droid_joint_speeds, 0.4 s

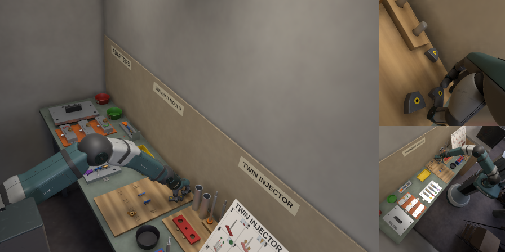R joints 89 61 76 5 -17, 82 -698 19, -18 -4 -98, 26 -97 0, 10, tips 17 28 107, 18 63 109, 7 43 74. Torso joints 628. Base. Camera -635 -77 1069, 63 -53 -57, -58 -81 12

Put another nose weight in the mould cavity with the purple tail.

[0.01, 0.00, -0.01, 0.03, 0.15, 1.00, 0.002, 0.013, -0.004, 0.002, -0.013, -0.006, 0.000, 0.000, -0.008, 0.000, 0.000, 0.000, 0.000]
